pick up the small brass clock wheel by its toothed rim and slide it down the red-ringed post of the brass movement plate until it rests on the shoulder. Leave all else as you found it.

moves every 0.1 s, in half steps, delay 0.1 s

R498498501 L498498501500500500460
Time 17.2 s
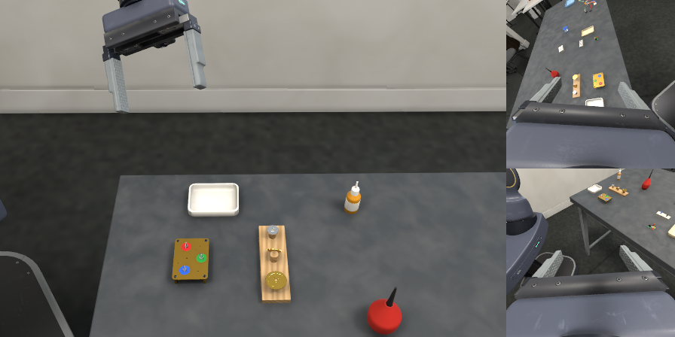C546 R395627288553555564579496438110e311555293 L471611386520556420410543508110e394539416

L500500500501504497460
L504502495501508493460
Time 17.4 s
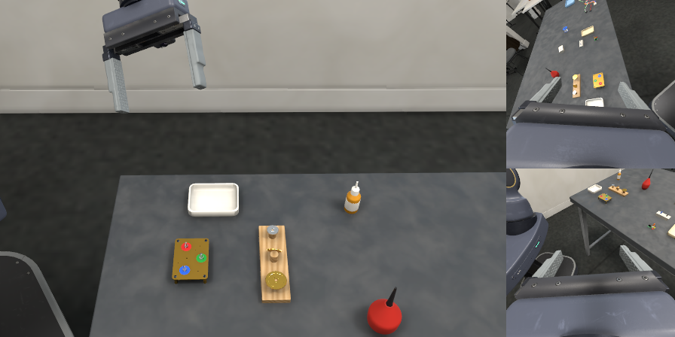C546 R395627288553555564579496438110e311555293 L471612385519556419411544510110e395539416

L509502491503514489500
L512504489504520486460
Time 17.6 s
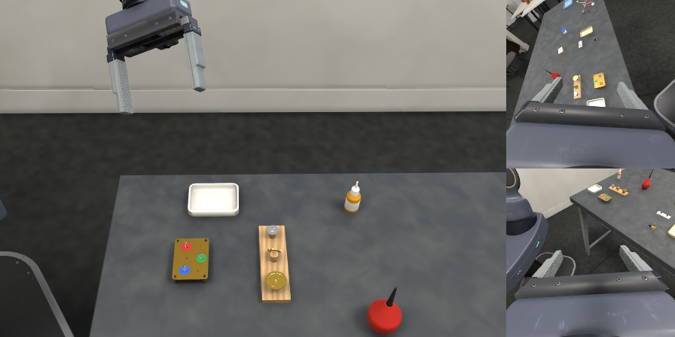C546 R395627288553555564579496438110e311555293 L472612385517556419413547514091e396539417

L513506486504526482460
L516508484503528480460
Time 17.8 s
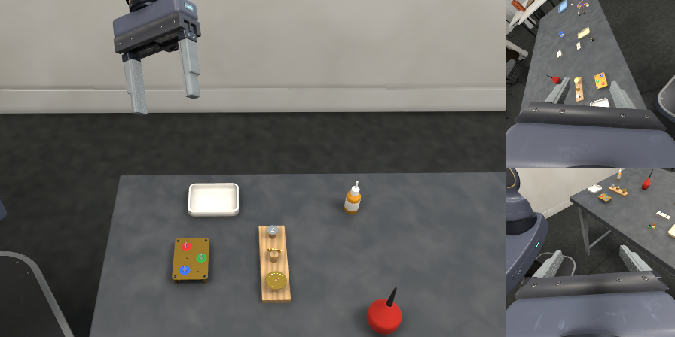C546 R395627288553555564579496438110e311555293 L474613383513556419418552523063e400540418

L516506484505528479469
L516508482505530479500
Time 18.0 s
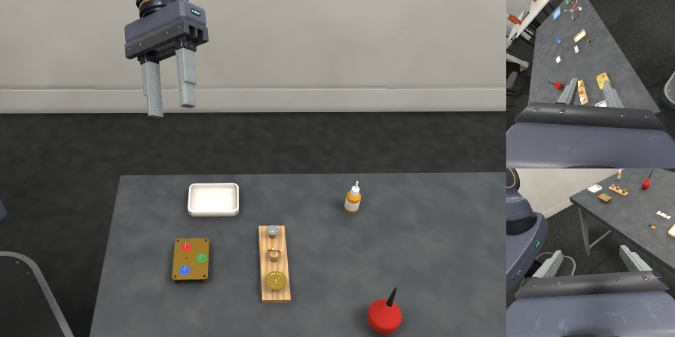C546 R395627288553555564579496438110e311555293 L477614381508557418427559535032e404541419

L516508482505530479500
L516508484505528479500
